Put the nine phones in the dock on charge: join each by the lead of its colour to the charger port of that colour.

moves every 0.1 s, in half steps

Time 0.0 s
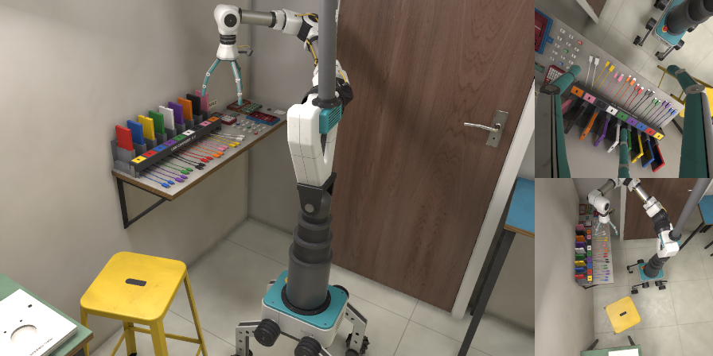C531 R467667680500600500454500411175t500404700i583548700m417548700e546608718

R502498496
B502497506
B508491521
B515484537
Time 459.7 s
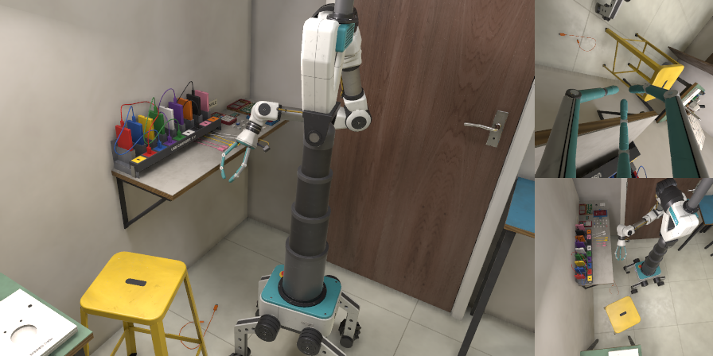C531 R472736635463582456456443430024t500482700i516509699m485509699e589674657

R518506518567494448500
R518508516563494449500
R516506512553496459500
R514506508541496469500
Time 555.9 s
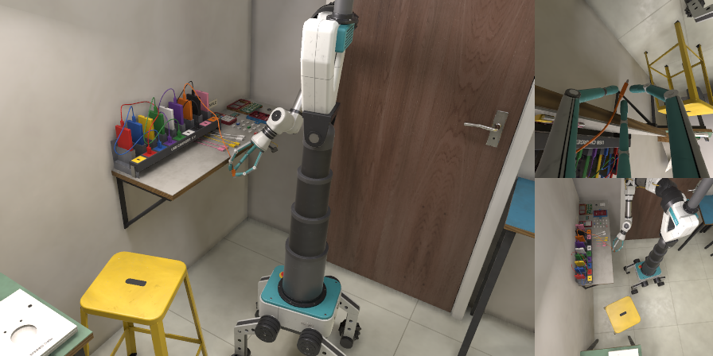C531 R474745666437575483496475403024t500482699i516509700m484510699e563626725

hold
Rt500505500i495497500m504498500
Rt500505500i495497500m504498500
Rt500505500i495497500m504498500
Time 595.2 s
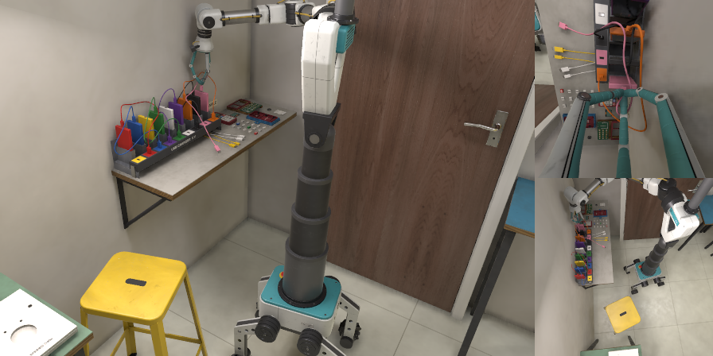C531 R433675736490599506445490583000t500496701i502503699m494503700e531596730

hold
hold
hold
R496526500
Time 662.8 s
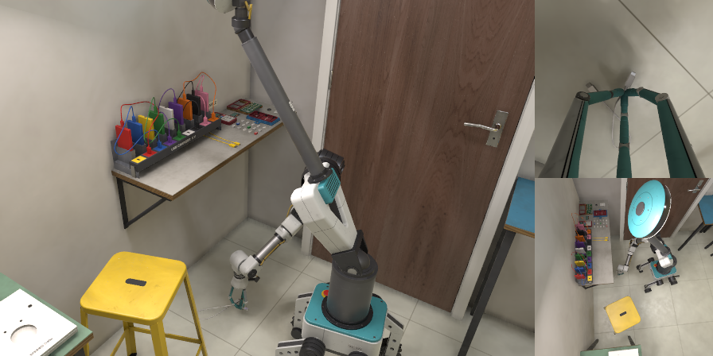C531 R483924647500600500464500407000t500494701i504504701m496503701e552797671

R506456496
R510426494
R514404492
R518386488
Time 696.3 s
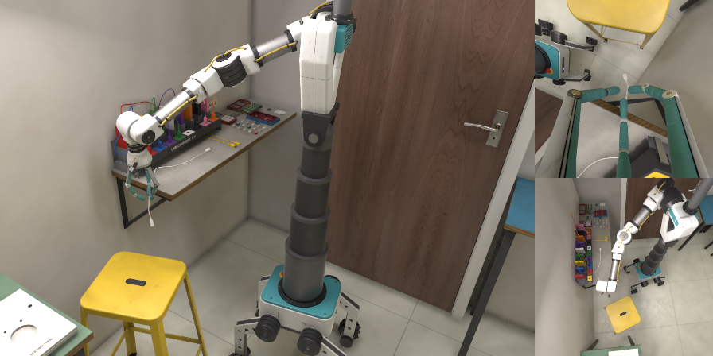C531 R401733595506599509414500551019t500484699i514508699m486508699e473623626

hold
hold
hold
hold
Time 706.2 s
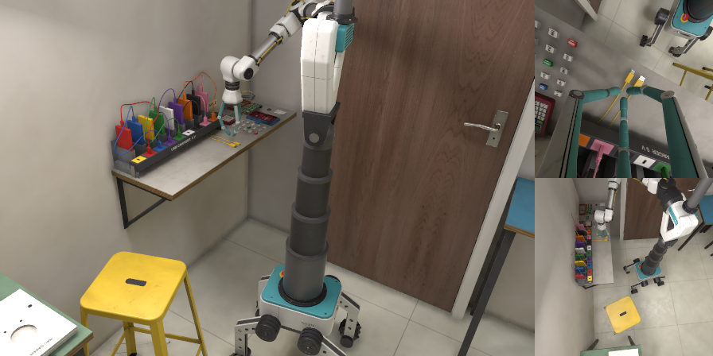C531 R469718702500600500445500417013t500487699i511506699m489506699e539595733

R500498496
hold
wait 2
R500516496500498500500
R500534496500496500500
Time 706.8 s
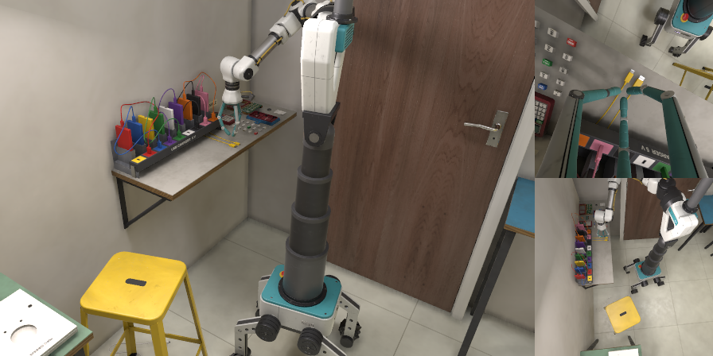C531 R469719702500600500445500417013t500487699i511506699m489506699e539595733

R500544496
R500540496502496500500
R502534496
R502528496
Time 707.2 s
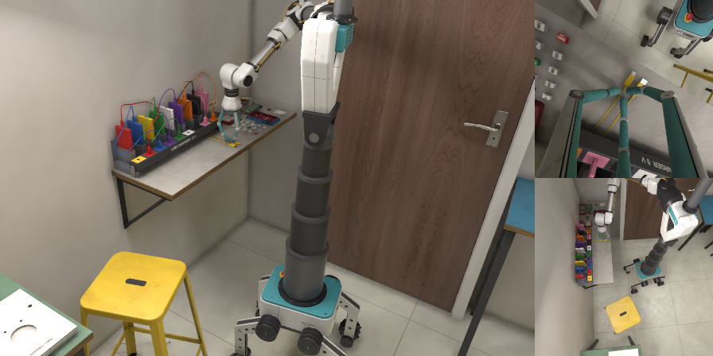C531 R469726701500600500447500415013t500487699i511506699m489506699e536599731

R502520498
hold
Rt500502500i499499500m502499500
Rt500504500i497498500m504498500
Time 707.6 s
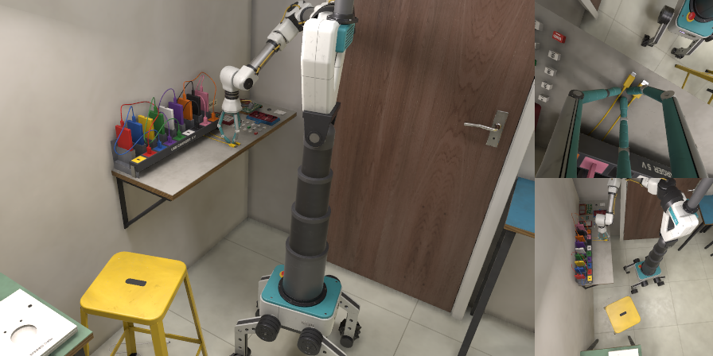C531 R469728701500600501447501415012t500487699i511506699m489506699e535600731

hold
Rt500504501i497498501
Rt500504501i497498501m503498501
Rt500505500i497498500m503498500
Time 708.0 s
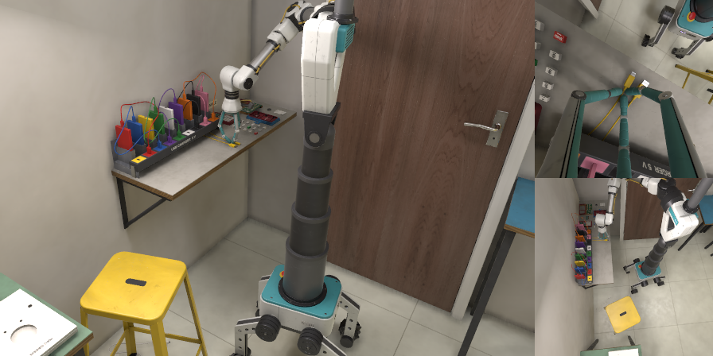C531 R469728702500600501447501415006t500490700i508505699m493504699e535600731

Rt500506500i496497500m504498500
Rt500507500i495497500m505497500
hold
Rt500508499i494496499m505496499
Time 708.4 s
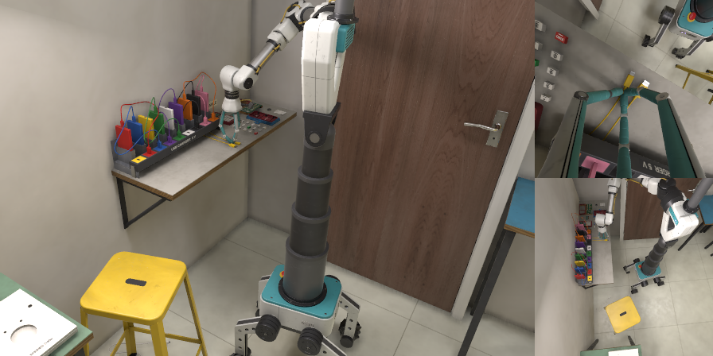C531 R469728702500600501447501415001t500491701i505504701m495503701e535600731

Rt500509498i494496499m506496499
Rt500506498
Rt500509496i492495496m508495496
Rt500511496i490494495m510494495
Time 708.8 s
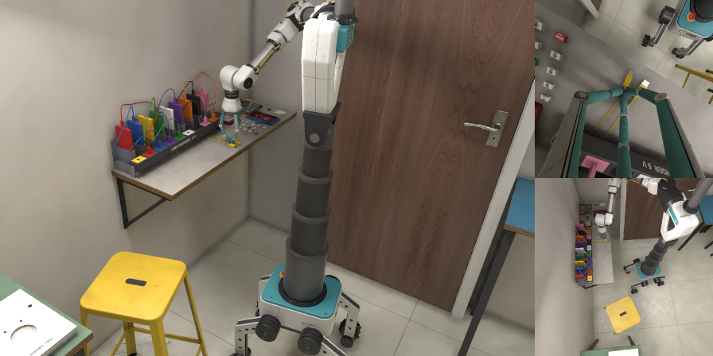C531 R469728702500600501447501415000t500491701i504503701m496502701e535600731

R504508496
R508498492
R512488488
R516478486
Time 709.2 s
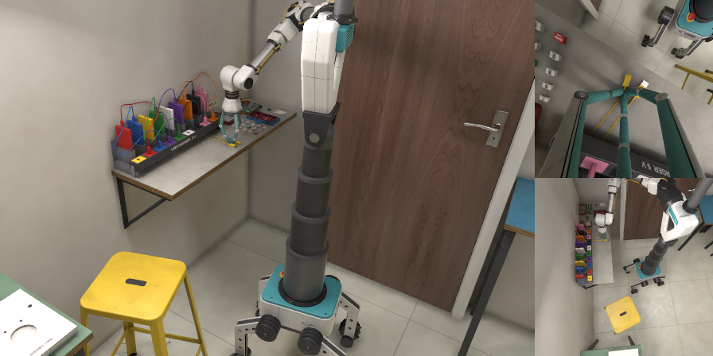C531 R469728701500600501447501415000t500492701i504503700m496503700e536600731

R516470488
R512476492
hold
hold
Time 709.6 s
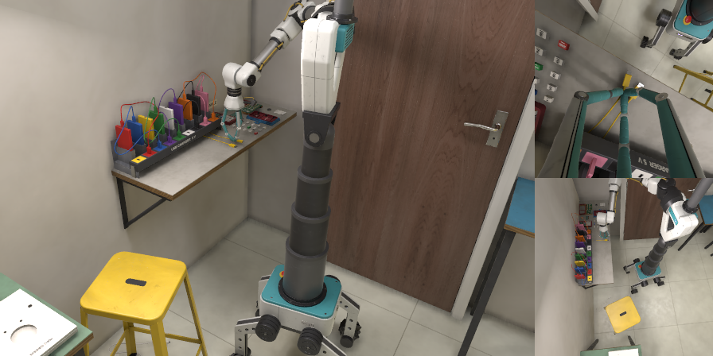C531 R471724700500600501447500415000t500492701i504503700m496503700e538598732

hold
R486494486500512500500
R469490475500526500500
R449488463500538500500e450506485
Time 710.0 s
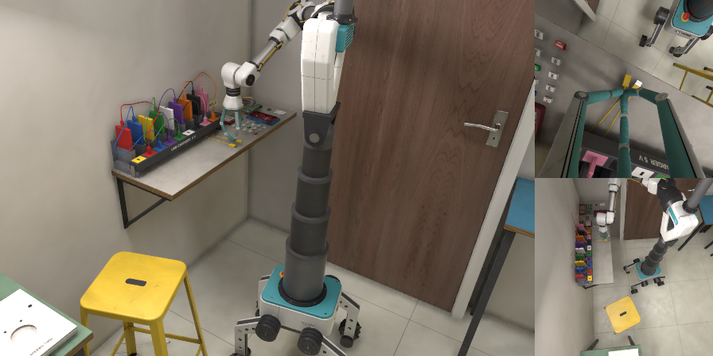C531 R469724699500600500442500418000t500492701i504503700m496503700e537598732

R437486457500546500500e442508481
R435488450500552500500e440508479
R437490443498556500500e439514475
R440494435500560500500
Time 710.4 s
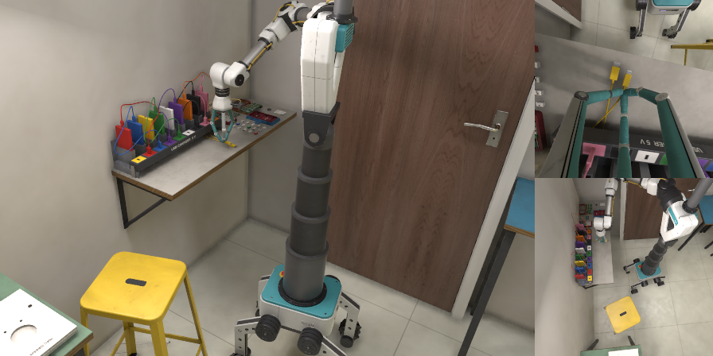C531 R459722691500600500421500438000t500492701i504503700m496503700e526600728

R442496427500562500500
R444500421500564502500
R448502419500566502500
R450502419500566500500e441528459
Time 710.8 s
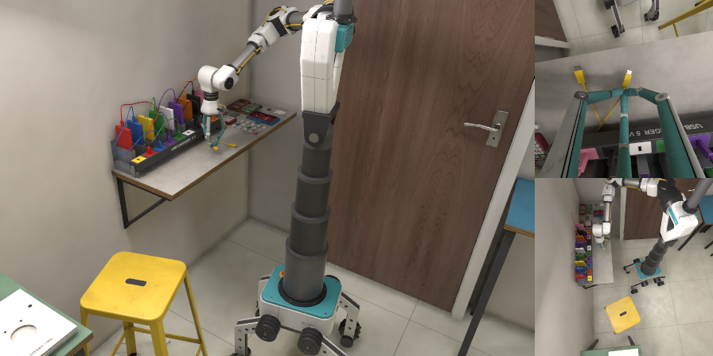C531 R450722680500600500406500466000t500492701i504503700m496503700e516605722

R448502419500564500500e441526457
R450502419500562500500e441526453
R452502417500560502500e445528453
R454502419500556502500
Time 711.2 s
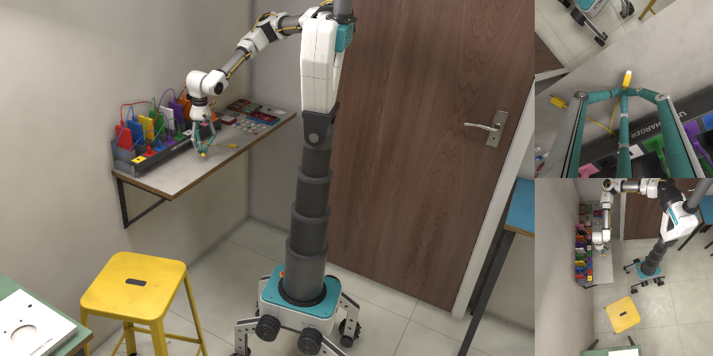C531 R440723666500600500400500507000t500492701i504503700m496503700e505609714

R458502421500550502500
R462500425500544500500
R464500427500540500500
R468500425500536500500
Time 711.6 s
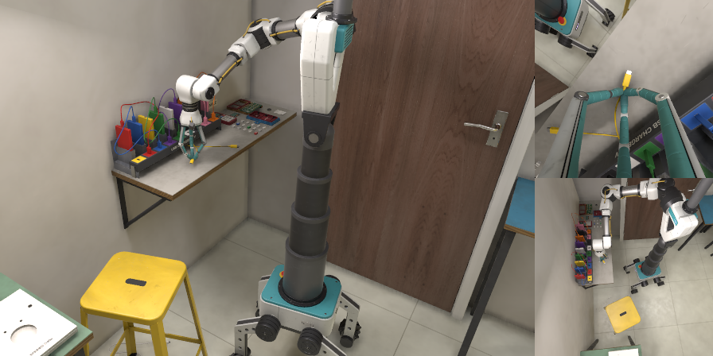C531 R433723654500600500405500532000t500492701i504503700m496503700e497613706

R468500425500532502500e461520449
R470500425500530502500e461514449
R472500425500528500500
R472502427500526500500
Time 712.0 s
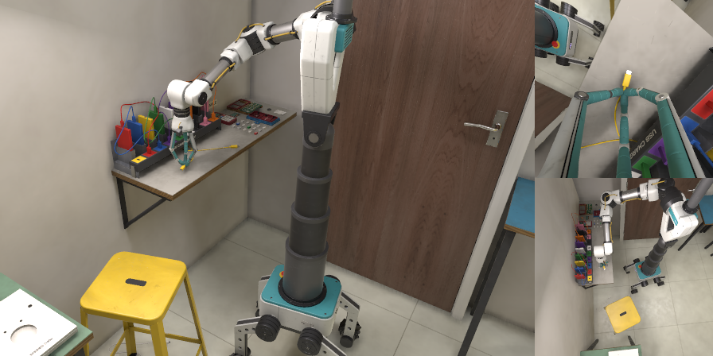C531 R427724641500600500414500551000t500492701i504503700m496503700e490616697

R474502431500524500500
R477504441500518502500
R481508454500512502500
R483512462
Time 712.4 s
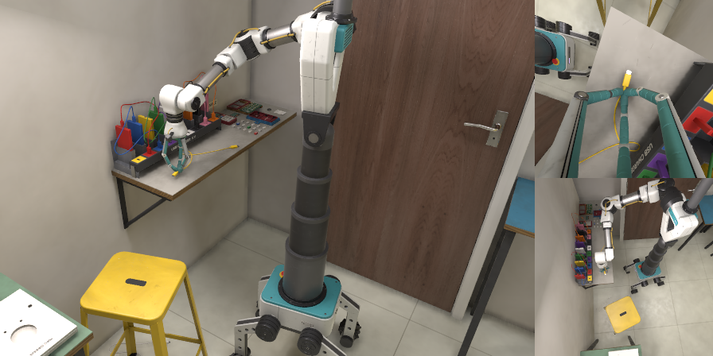C531 R423725631500600500420500561000t500492701i504503700m496503700e486619689

R485514468
R491510478
hold
hold
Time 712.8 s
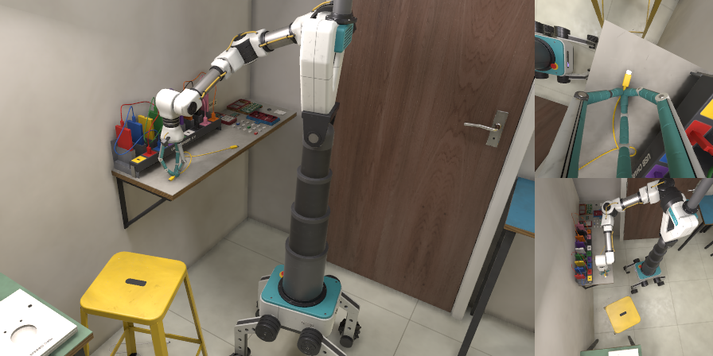C531 R421727627500600500421500561000t500492701i504503700m496503700e484621685

R500498498500500500500
hold
hold
R502498498
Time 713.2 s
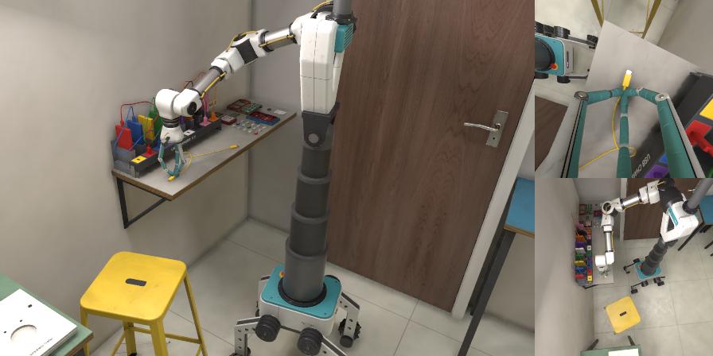C531 R420727627500600500421500561000t500492701i504503700m496503700e484621685

Rt500509497i492495496m508494496
R502500498t500503498i498498498m502498498
Rt500497499i505502499m494502499
Rt500494499i508504499m492504499
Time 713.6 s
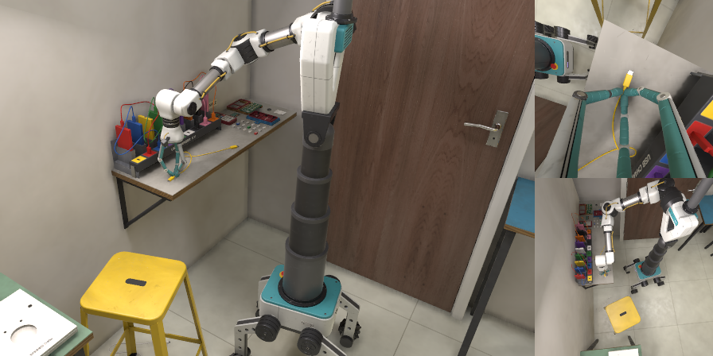C531 R420728627500600499421500561004t500490700i506504699m494504699e484622685

Rt500494499i508504500m491504500
Ri504502500
Rt500499500m499500500
hold
R502500498t500502500i499499500m502499500
R502504498t500503499i495497499m505498499
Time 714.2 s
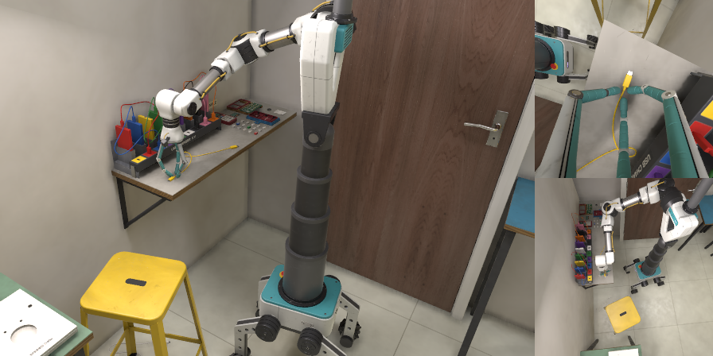C531 R420728627500600499421500561015t500486699i512507699m488507699e484622685

R502506498t500502500i499499500m501499500
R500506498t500504500i497498500m504498500
Rt500503501i497499501
Rt500504501
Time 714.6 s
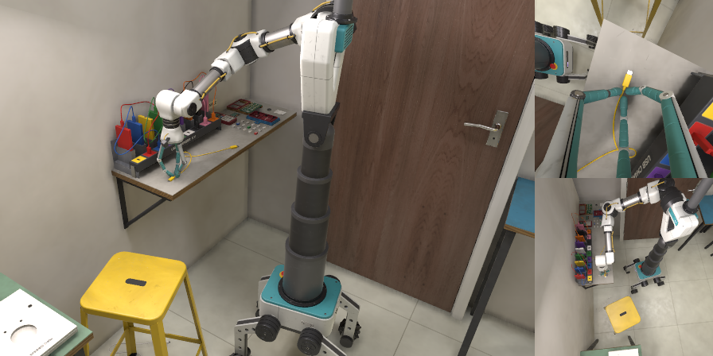C531 R420728627500600500421500561007t500490699i508505699m491505699e484622684

Rt500504500i496498500m504498500
R502504498t500505500i496497500
Rt500506500i496497500m504497500
Ri496497500m504497500
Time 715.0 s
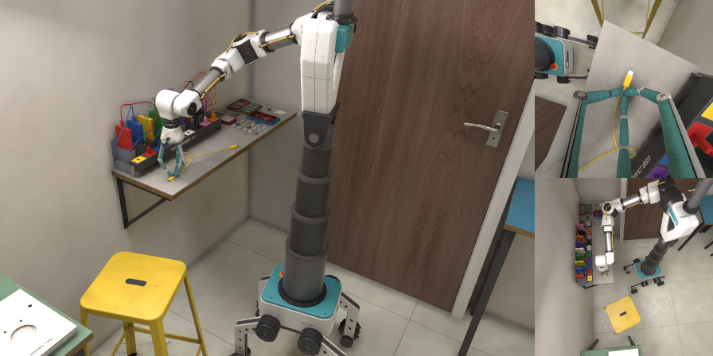C531 R420728627500600499421500561003t500491700i506504700m493505700e484622684

Rt500507499i495496499m505497499
Rt500508499i494496499m506496499
Rt500504499m506496499
Rm506496499
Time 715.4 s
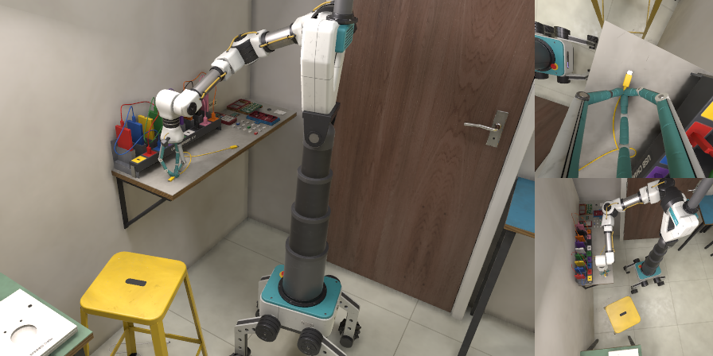C531 R420728626500600499421500561000t500492701i505503701m495504701e484622684

Rt500507498i495496498m504497498
Rt500511496i490494495m509494495
R502506498
R496500490
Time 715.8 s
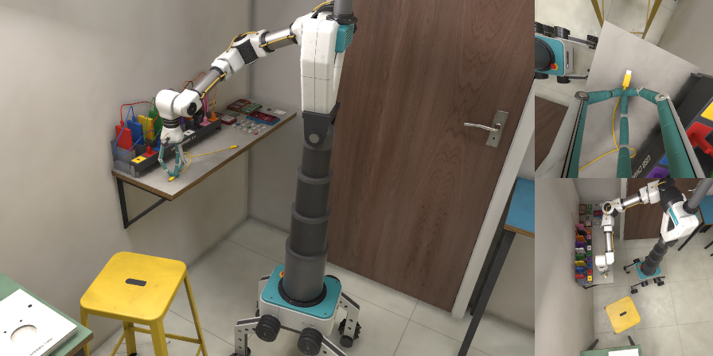C531 R420728626500600499421500561000t500493701i505503700m495504700e484622684

R490492482e486492484
R487486472
R485480470m508494497
Rt500509497i491494497
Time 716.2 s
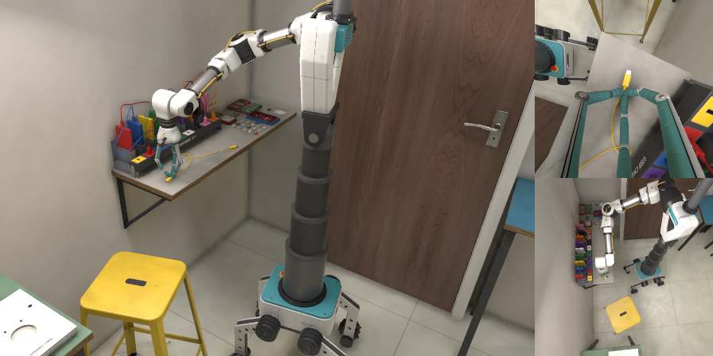C531 R418726623500600499421500561000t500493701i505504700m495504700e482621681

R496490488
hold
hold
hold
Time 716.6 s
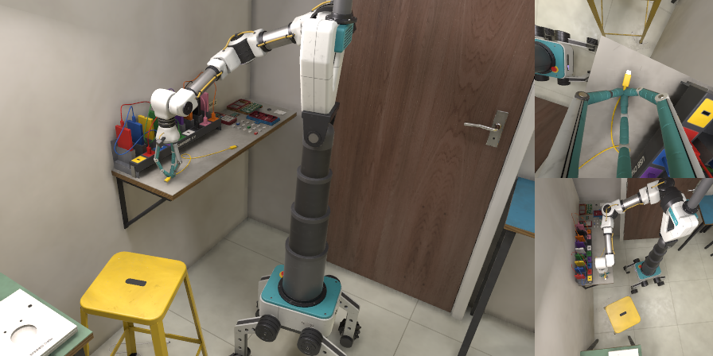C531 R418725622500600500421500561000t500493701i505503701m495504701e481620680

R494498482500502500500
R487500466500504500500
R479500447500506500500
R475500439502506500500
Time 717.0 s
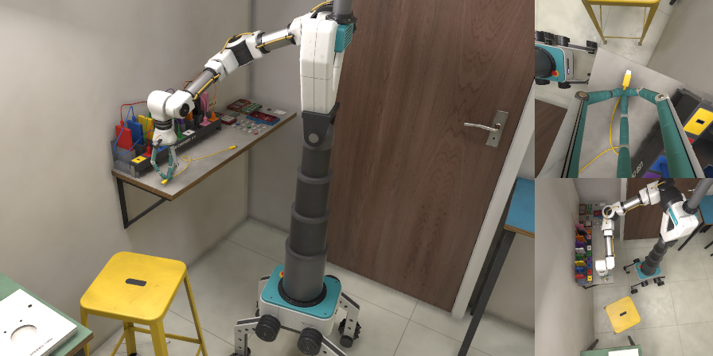C531 R415726617500600499422501563000t500493701i505503701m495504701e479621676

R474500435502508500500
R474500435500508500500
R474500435500508500500e480502432
R473500437500508500500
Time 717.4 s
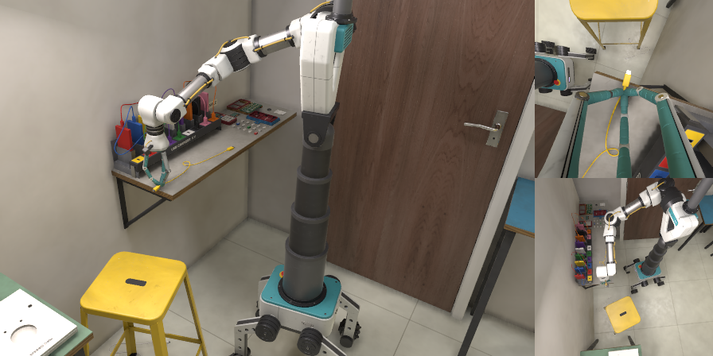C531 R410726606501600500425501567000t500493701i505503701m495504701e476623665

R475504441502506500500
R479508449504506500500
R485516460508504498500
R489522470510502496500
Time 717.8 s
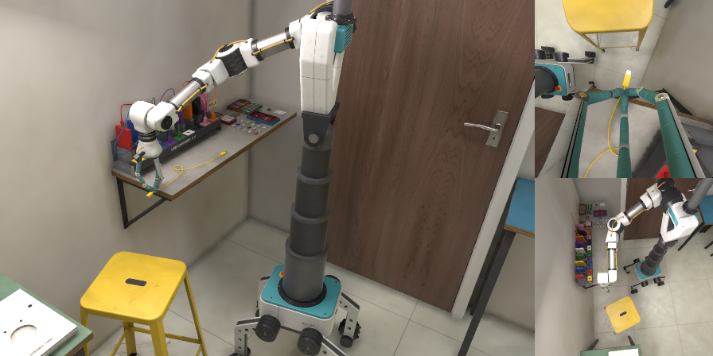C531 R407727599501600502428500569000t500493701i505503701m495504701e473623652

R493528476512500494500
R494528482512500494500
R498520486510500496500
hold
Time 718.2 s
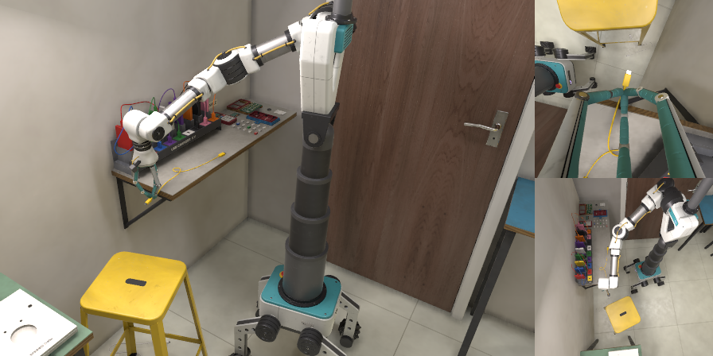C531 R406732596505600508428498569000t500493701i505503701m495504701e473625638

hold
hold
hold
hold
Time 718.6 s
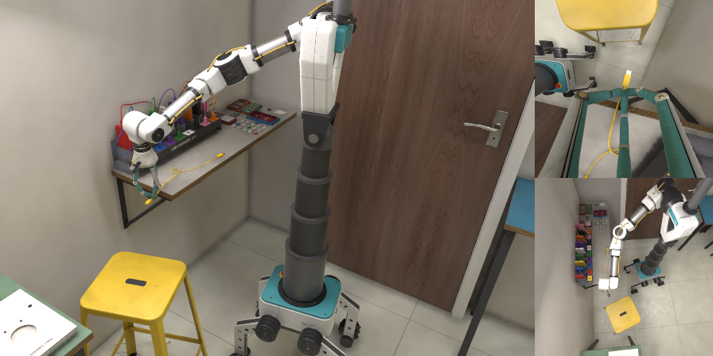C531 R406733596505599509428498569000t500493701i505503701m495504701e473626637

hold
R502498500
R502498502
hold
hold
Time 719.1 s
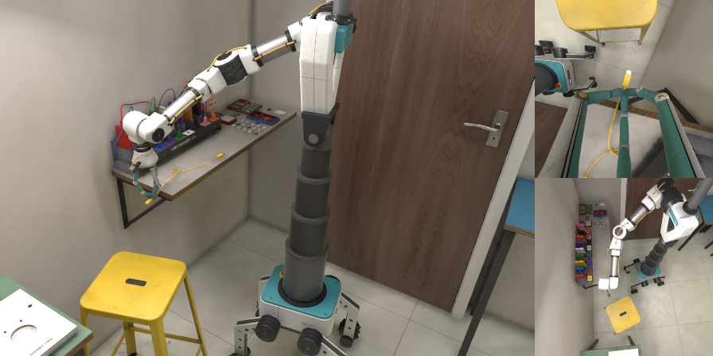C531 R406733596505599509428497569000t500493701i505503701m495504701e473626637

hold
Ri492494496m507495497
Rt500505498i496497497m504497498
Rt500497498i503501498m497501498
Rt500492499i508504499m492504499
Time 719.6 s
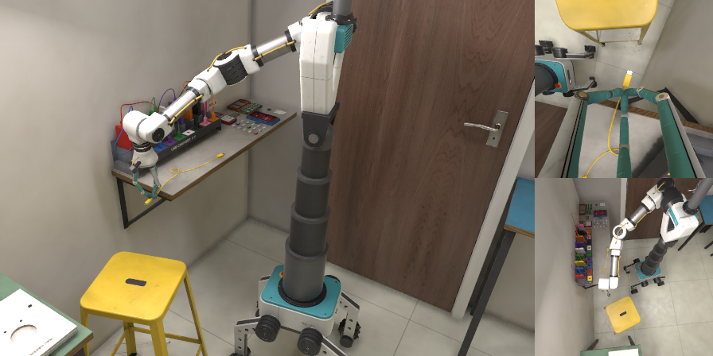C531 R406733596505599509428497569000t500493701i504504700m495504700e473626637

Rt500492500i509504500m491504500
Rt500494500
Rt500499500
hold
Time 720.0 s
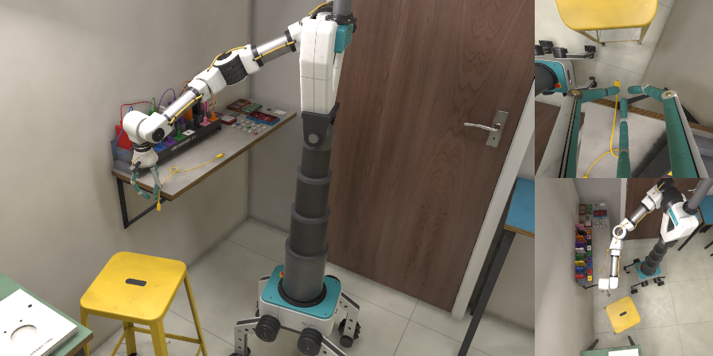C531 R406733596505599509428497569018t500484700i513508700m487508700e473626637

hold
hold
hold
hold
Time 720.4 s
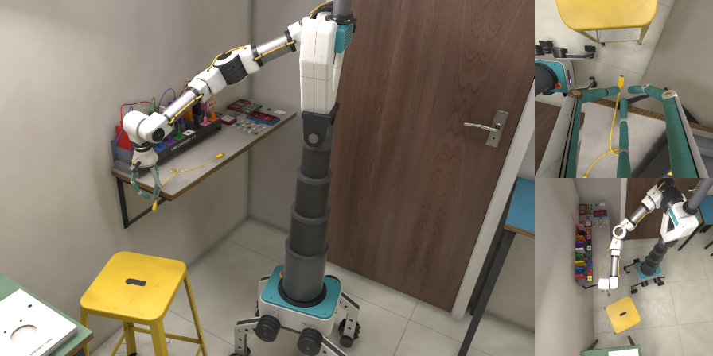C531 R406733596505599509428497569018t500485700i514508700m486508700e473626637

hold
hold
hold
hold
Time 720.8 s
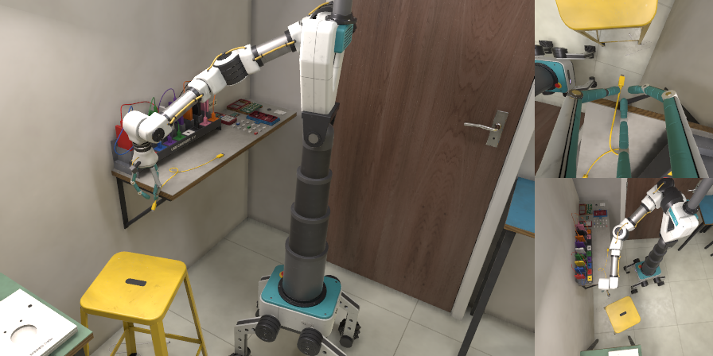C531 R406733596505599509428497569018t500485700i514508700m486508700e473626637

hold
R504498498498488500500t500501500i499499500m501499500
R506500498496474500500
R508502498494454500500
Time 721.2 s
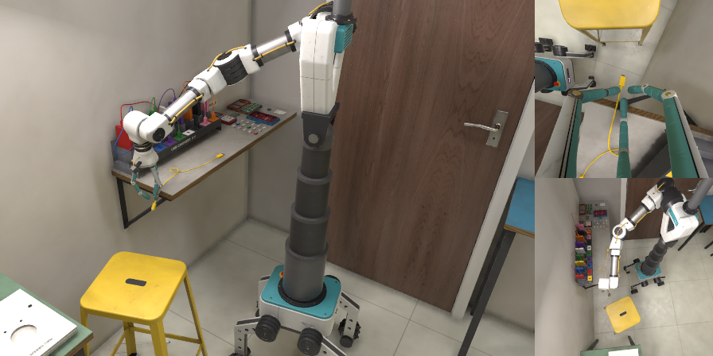C531 R406733596505600508424498565017t500486700i513507700m487507700e473626638

R510504498492440502500e497494532
R510504498490430502500
R512504498490426502500
R512504498490432500500
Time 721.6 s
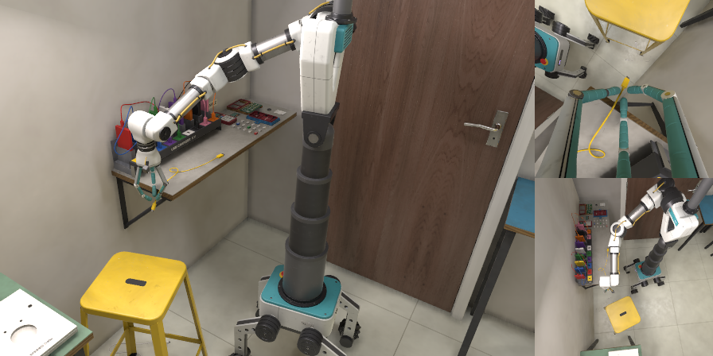C531 R407734596501600504405500532016t500486700i513507700m487507700e473625644

R510504498492440502500t500501499i498499499m502499499
R508510500494458502500t500501500i499500500m501500500
R506516500496472500500t500503500i497499500m503499500
R504514502t500504500i496498500m504498500
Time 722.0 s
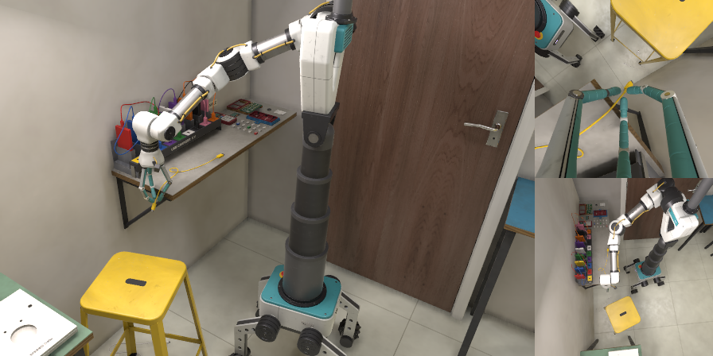C531 R408736596500600500400500504013t500487699i511507700m489507699e474626648

Rt500505500i495497500
Rt500504500i495497500m504497500
Rt500504500i496497500m504498500
Rt500505500i495497500m504498500
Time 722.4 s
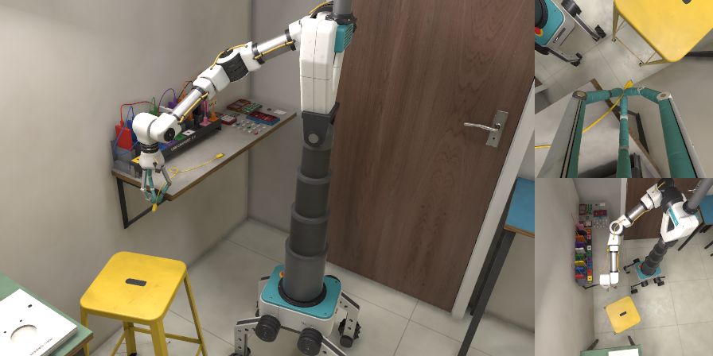C531 R408737596501600500400501502003t500492700i506503700m493504700e474626648

Rt500505500i495497500m505497500
Rt500506499i494497499
Rt500507499i494496499m506496499
R502498498t500508499m507495499
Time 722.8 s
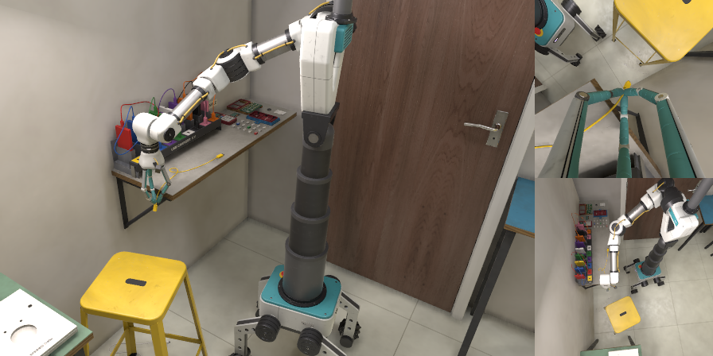C531 R408737596501600500400501502001t500493701i505503701m494504701e474626648

Rt500506498i493495497m507495497
Rt500512495i486491494m514491494
R502496498t500514494i484490492m516490492
R500486496m516490493
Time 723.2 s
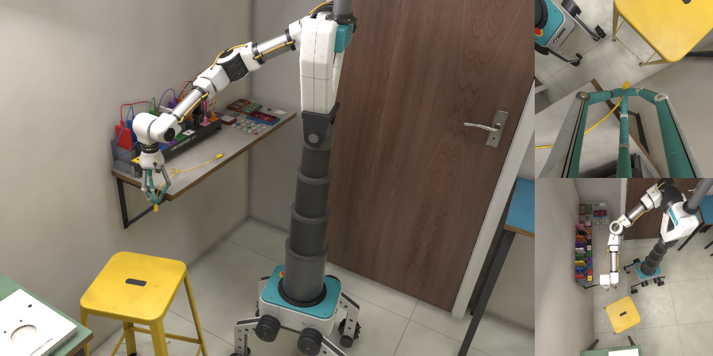C531 R408737596501600500400501502000t500494701i504503701m495504701e474626648

R498472494
R496464492
R498462492e492478508
R500472492e492482502
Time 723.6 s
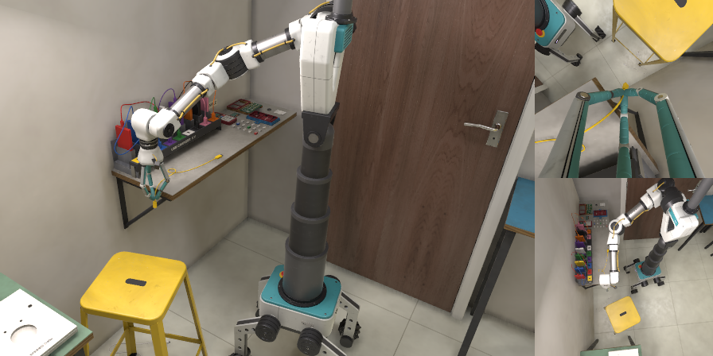C531 R408732595500600500400500502000t500494701i504504701m495504701e473624649

hold
hold
hold
hold
